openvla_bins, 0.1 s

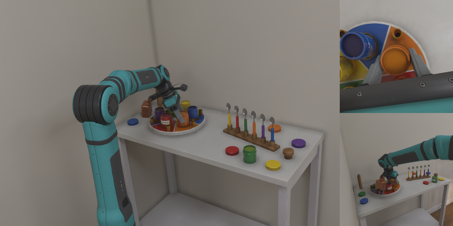R 59 21 1771, 49 81 32, -13 43 -89, 51. Base. Camera 1690, -11 -90 -42

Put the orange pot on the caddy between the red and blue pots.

129 128 128 128 128 128 91 128 128 128
